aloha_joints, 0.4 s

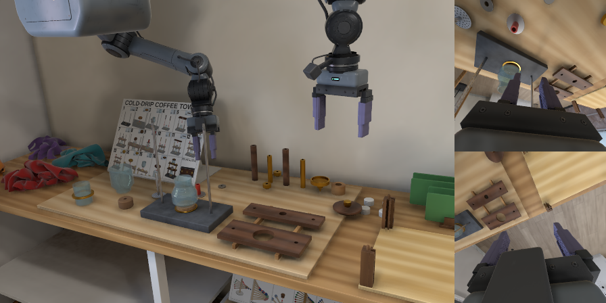R joints -22 107 -11 123 -54 -3 123, 303 -462 347, 0 0 -100, 0 -100 0, 94. L joints 51 23 -88 84 -66 -11 -2, 341 27 170, -26 -28 -92, 59 -80 8, 40. Torso joints 734. Base. Camera -488 -912 611, 66 67 -33, 70 -72 -7
[0.890, 0.399, -1.537, 1.462, -1.150, -0.196, -0.031, 0.42, -0.376, 1.868, -0.191, 2.141, -0.935, -0.057, 2.151, 1.00, 0.734, 0.000, 0.000, 0.000]

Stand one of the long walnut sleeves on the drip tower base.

[0.736, 0.522, -1.344, 1.457, -0.931, -0.182, 0.263, 0.42, -0.376, 1.868, -0.191, 2.142, -0.936, -0.057, 2.151, 1.00, 0.734, 0.000, 0.000, 0.000]
